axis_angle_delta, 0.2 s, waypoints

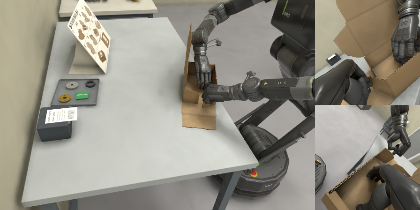R 417 -49 817, 0 0 -100, 3 100 0, 75, tips 15 3 125, 21 93 125, 5 92 125, -13 94 121, -28 95 107. L 472 137 854, 14 -34 -93, -80 52 -31, 0, tips 21 -44 81, 18 -46 124, 6 -44 74, -10 -40 66, -22 -38 59. Base. Camera 925 903 1551, -21 -73 -65, -97 24 4

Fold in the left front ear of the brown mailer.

right position: -0.3 -0.3 -1.0; rotation: 0.87 0.49 0.06 0.7; gripper: 7.8; thumb: 0.1 -0.3 0.0; index: 0.0 -0.1 0.0; middle: 0.0 0.1 0.0; ring: 0.0 0.0 0.1; little: 0.0 0.0 0.0
left position: 0.0 -3.1 0.2; rotation: 0.62 0.71 -0.34 1.0; thumb: -0.1 -0.1 0.0; index: 0.0 -0.1 0.0; middle: 0.0 -0.1 0.1; ring: 0.0 0.1 0.0; little: 0.0 0.0 0.0
base: 0.1 0.0 0.0
